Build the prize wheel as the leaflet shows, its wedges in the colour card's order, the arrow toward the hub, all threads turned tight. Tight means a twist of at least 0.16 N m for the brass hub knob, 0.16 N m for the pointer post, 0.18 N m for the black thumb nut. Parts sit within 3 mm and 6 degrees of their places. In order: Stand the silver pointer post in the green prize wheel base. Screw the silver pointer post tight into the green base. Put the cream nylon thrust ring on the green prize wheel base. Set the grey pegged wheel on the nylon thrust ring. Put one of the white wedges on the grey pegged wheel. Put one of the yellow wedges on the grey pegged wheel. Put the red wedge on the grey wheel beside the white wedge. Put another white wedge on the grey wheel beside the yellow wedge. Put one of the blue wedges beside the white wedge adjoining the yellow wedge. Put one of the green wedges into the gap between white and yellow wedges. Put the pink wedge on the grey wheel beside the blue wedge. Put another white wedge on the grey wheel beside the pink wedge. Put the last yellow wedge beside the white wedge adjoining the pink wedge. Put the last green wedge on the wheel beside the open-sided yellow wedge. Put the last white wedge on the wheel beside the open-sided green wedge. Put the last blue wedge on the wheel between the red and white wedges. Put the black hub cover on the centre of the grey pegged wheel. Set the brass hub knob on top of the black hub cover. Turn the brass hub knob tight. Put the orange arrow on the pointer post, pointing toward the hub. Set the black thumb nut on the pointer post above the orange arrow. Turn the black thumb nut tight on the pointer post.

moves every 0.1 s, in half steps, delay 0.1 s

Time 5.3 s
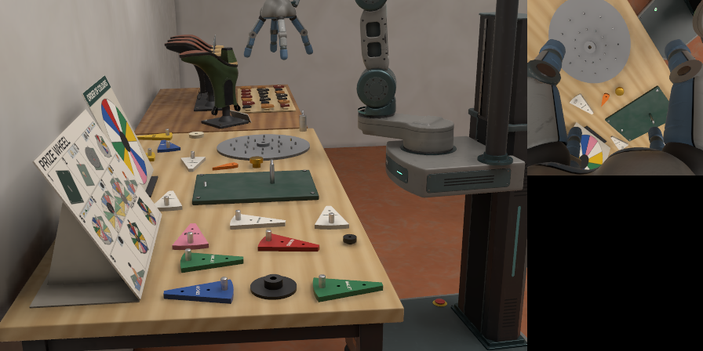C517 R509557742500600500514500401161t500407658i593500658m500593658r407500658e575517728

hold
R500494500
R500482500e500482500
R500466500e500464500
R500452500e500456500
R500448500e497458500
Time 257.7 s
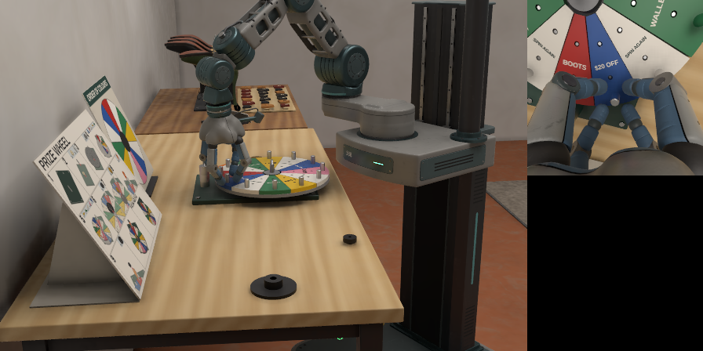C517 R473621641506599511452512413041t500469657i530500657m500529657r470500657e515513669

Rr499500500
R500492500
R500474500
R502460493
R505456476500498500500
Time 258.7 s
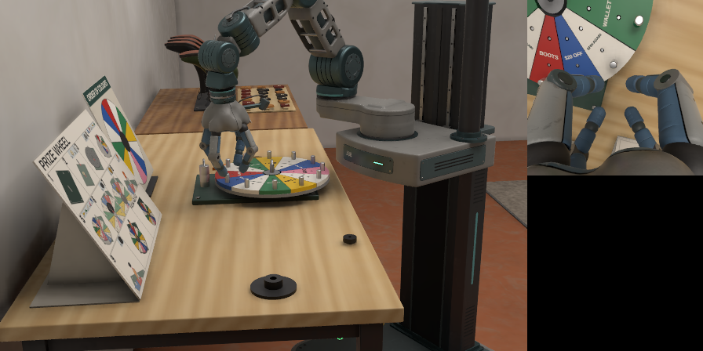C517 R477609622505599509454510412048t500467658i533500657m500533657r467500657e518510664

R529498374496496501500e491526429
R529500374496496501500e492526425
R529500374496496501500e494526423
R529500374496496501500
R529500374496496501500
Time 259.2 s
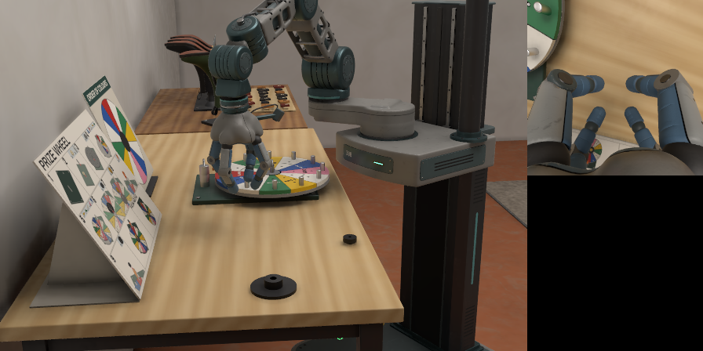C517 R484609588504600507457508410048t500467658i533500657m500533657r467500657e516516644

R528500372
R529502374497496503500
R529502374494496503500
R529500374494496503500e507542405
R529502374494496503500e510550403
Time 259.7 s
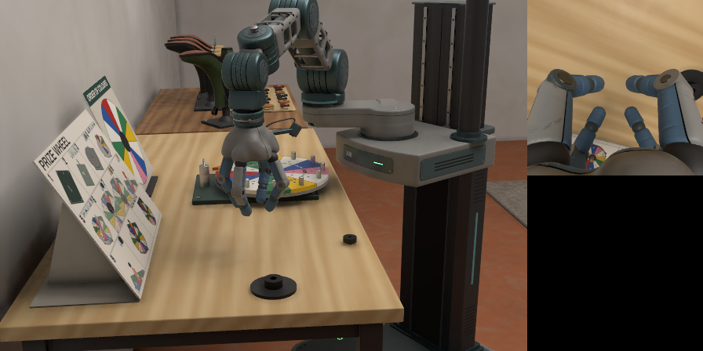C517 R492609554502600504460505409048t500467658i533500657m500533657r467500657e515525619

R529508374
R529516379496496501500
R524524392496496504500
R518532414496498504500
R511536448496498501500
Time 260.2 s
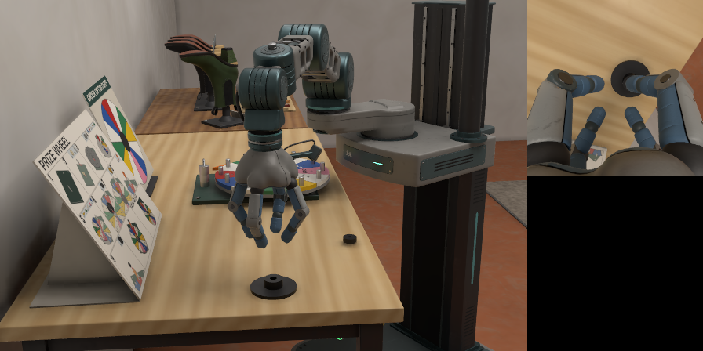C517 R499613523500600502463502407048t500467658i533500657m500533657r467500657e519538592

R504532475
R499518490
hold
hold
hold
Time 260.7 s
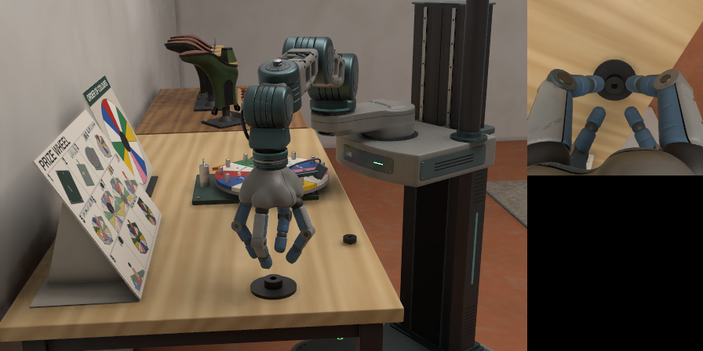C517 R500618517500600500463500407048t500467658i533500657m500533657r467500657e521544585

hold
R499518501
R499538501
R499550501
R500550500e497528497
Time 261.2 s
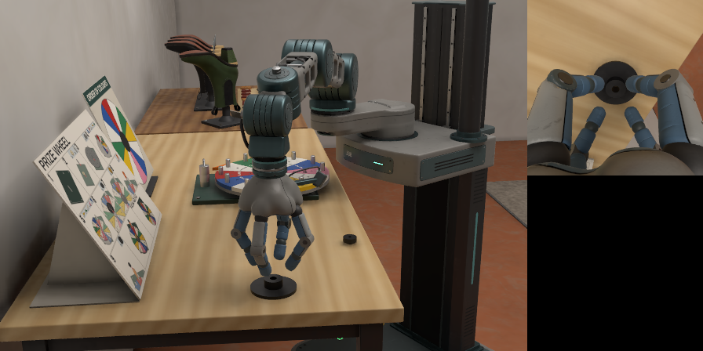C517 R500623517500600500463500407048t500467658i533500657m500533657r467500657e521545585

R500536500
R499522501
R499510501
hold
hold
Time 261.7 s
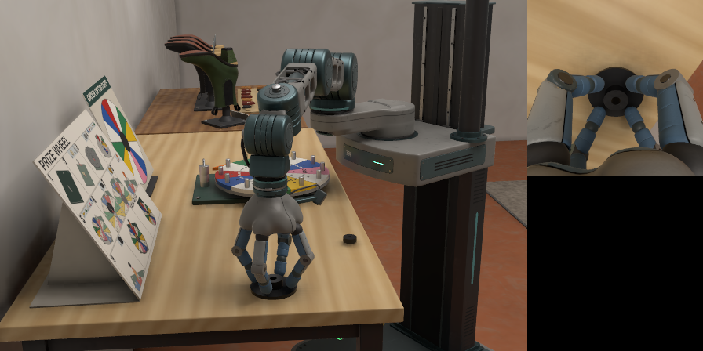C517 R500631517500600500463500407048t500467658i533500657m500533657r467500657e520550585

hold
R500500500
Rt500505500i495500500m500495500r505500500
hold
Rt500506500i495500500r505500500
Rt500506500i495500500m500495500r505500500
Rt500505500i495500500m500495500r505500500
Rt500506500i495500500m500495500r505500500
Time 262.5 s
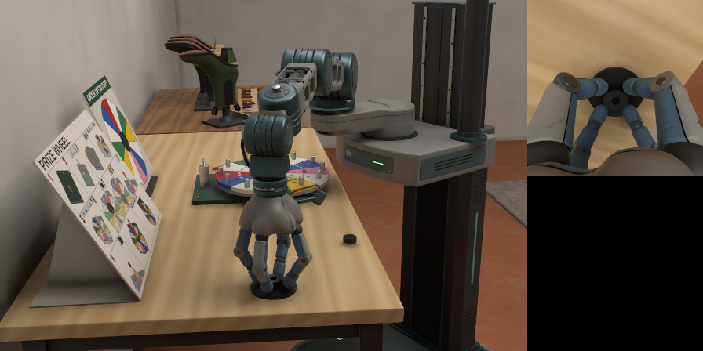C517 R500631517500600500463500407034t500474658i527500657m500527657r473500657e520550585

Rt500506500i495500500m500495500r505500500
Rt500501500i499500500m500499500r505500500
Rt500503499i497500499m500497499r502500499
Rt500506497i492500497m500492497r507500497
Rt500509495i488500494m500487494r511500494
Rt500509495i487500494m500486494r512500494
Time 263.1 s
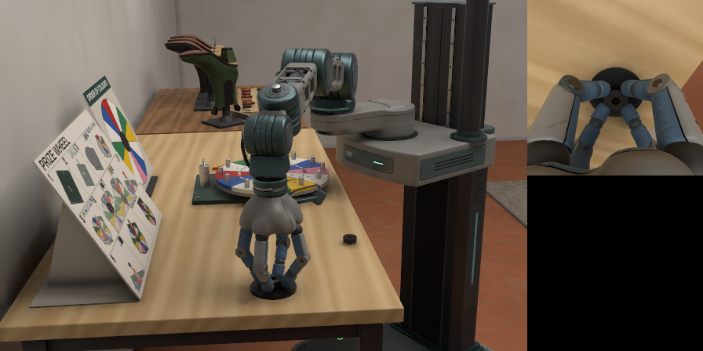C517 R500631517500600500463500407028t500478658i524500658m500525658r477500658e520550585

R500496500
R499480501t500508497r511500495
R500464506
R501454527
R501454554500502500500
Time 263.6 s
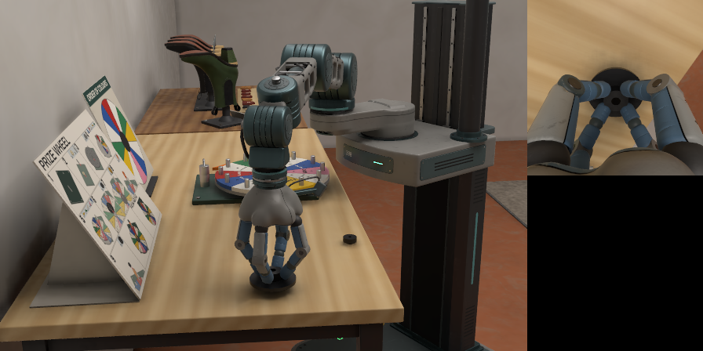C517 R500626518500600500463500407027t500478657i523500657m500524657r477500657e520547586

R499460586
R498468609500502500500e493442600
R499476622
R500482626501502499500
R502486627501502499500
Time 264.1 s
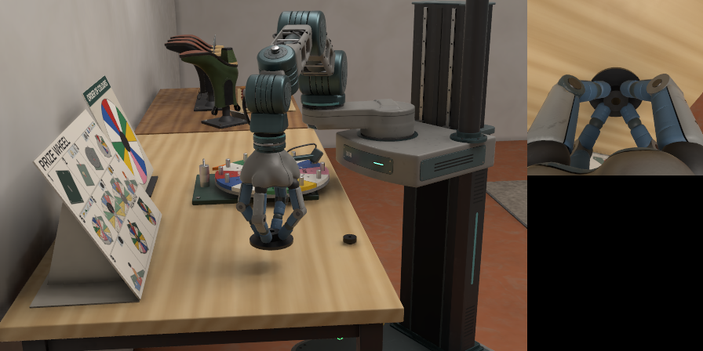C517 R500617544499600499462499408027t500478657i523500657m500524657r477500657e519532608

R502490627501502499500
R502490627501502499500
R500490626501504499500
R499488627e518462598
R499488627501502499500
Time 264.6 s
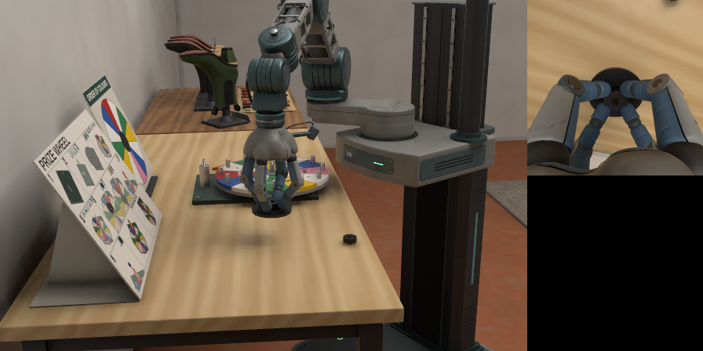C517 R500614578499600499459499409027t500478657i523500657m500524657r477500657e523518636

R502490627501502499500
R500490626503502500500
R499490624503502500500
R498488626501504499500
R500488626
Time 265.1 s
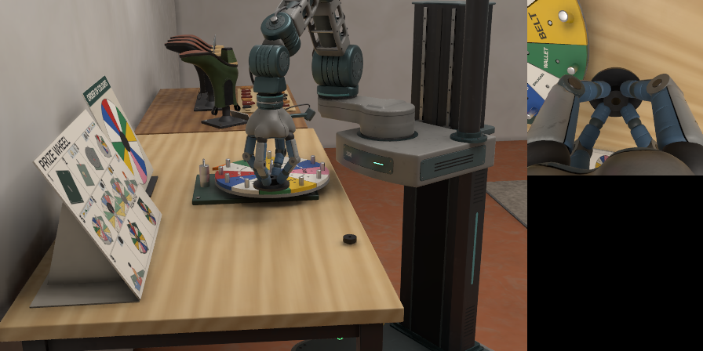C517 R501612611499600499458499409027t500478657i523500657m500524657r477500657e530507662

R500490626501502499500
R499490624503502500500
R499490622503504500500
R500490608
R500492593501502499500
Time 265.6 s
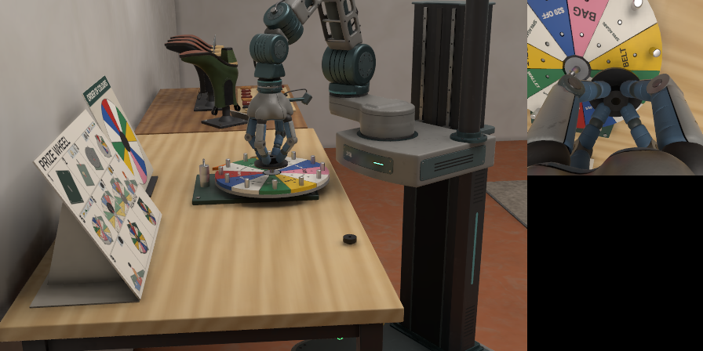C517 R501609644499600499455499411027t500478657i523500657m500524657r477500657e540500684

R499494569
R499496548
R499498528
R499498517
R500498508
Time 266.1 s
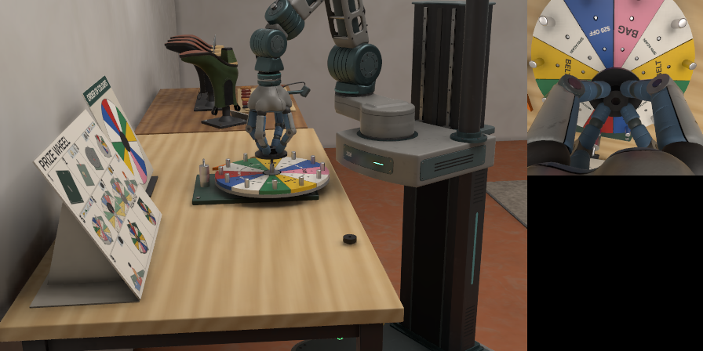C517 R501608659500600500455500411027t500478657i523500657m500524657r477500657e547498693

R500500503
hold
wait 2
R500504500
R500508500e502506496
R500512500
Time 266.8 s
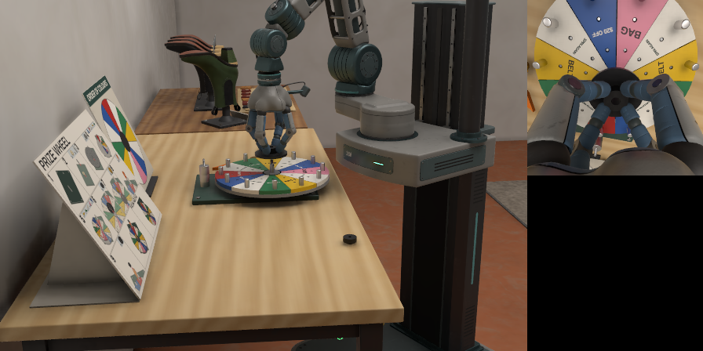C517 R501608660500600500455500411027t500478657i523500657m500524657r477500657e547498693

R503512500
R500512500
R500510500
R500510500
R500510500
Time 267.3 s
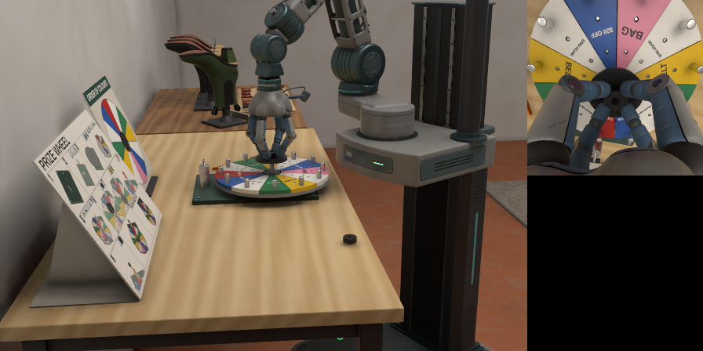C517 R501611660500600500455500411027t500478657i523500657m500524657r477500657e546499692

R499510499
R500510500
R500512500m501486494
R500512500
R500510500
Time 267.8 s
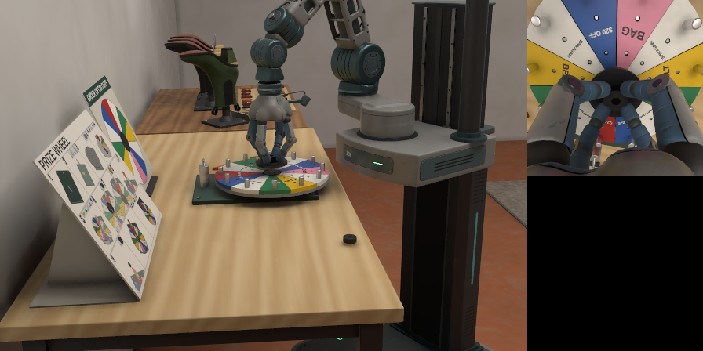C517 R501614660500600500455500411027t500478657i523500657m500524657r477500657e544500691

R500510500
R500512500
R500512500
R500510500
R500510500
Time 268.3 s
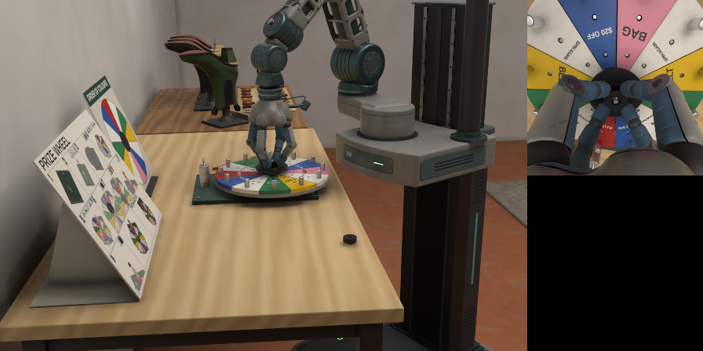C517 R501617660500600500455500411027t500478657i523500657m500524657r477500657e542501689

R500510500
R499510499
R500508500
R500506500
hold
